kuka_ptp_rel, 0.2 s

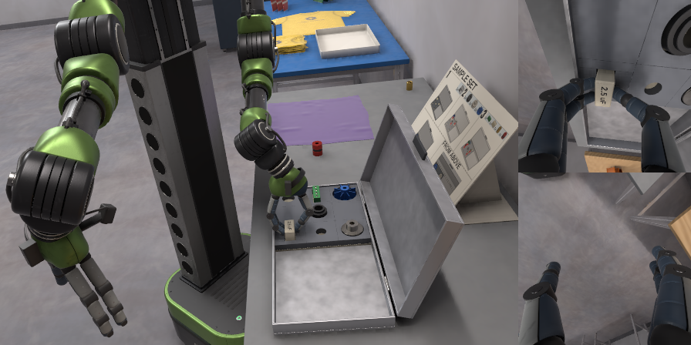R joints 42 64 23 -28 -116 -47, 529 -683 285, 0 0 -100, 100 0 0, 126, tips 0 -75 146, 12 74 147, -12 74 147. L joints -51 22 57 -39 -73 -75, 482 -172 50, 9 -19 -98, 77 64 -5, 18, tips 0 17 144, 12 -18 146, -12 -18 146. Torso joints 761. Base. Camera 1095 -836 778, -61 59 -53, 74 66 -12

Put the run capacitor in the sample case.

R: PTP_REL {A1 0.00, A2 0.03, A3 -0.07, A4 0.01, A5 0.03, A6 0.02}
L: PTP_REL {A1 -0.02, A2 0.30, A3 -1.14, A4 -0.17, A5 0.64, A6 0.57}
L: GRIP(2.7)
